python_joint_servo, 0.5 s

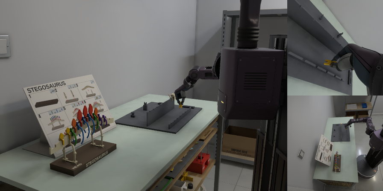R joints 107 130 -110 105 62 -55 13, 196 -603 89, -12 -9 -99, 83 -55 -5, 0, tips 13 34 104, 15 46 106, 5 38 53, -8 36 47, -18 35 43. Torso joints 666. Base. Camera 342 908 474, 4 -97 -22, -100 -4 0
arm.servo_j([1.866, 2.271, -1.917, 1.832, 1.088, -0.953, 0.232])
arm.gripper.move(0.000)
arm.move_thumb(0.013, 0.034, 0.104)
arm.move_index(0.015, 0.046, 0.106)
arm.move_middle(0.005, 0.038, 0.053)
arm.move_ring(-0.008, 0.036, 0.047)
arm.move_little(-0.018, 0.035, 0.043)
torso.move(0.666)
base.move(0.000, 0.000, 0.000)

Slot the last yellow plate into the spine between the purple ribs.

arm.servo_j([1.870, 2.312, -2.019, 2.037, 0.545, -1.026, 0.431])
arm.move_thumb(0.014, 0.044, 0.101)
arm.move_index(0.015, 0.036, 0.102)
arm.move_ring(-0.009, 0.035, 0.048)
arm.move_little(-0.017, 0.034, 0.043)
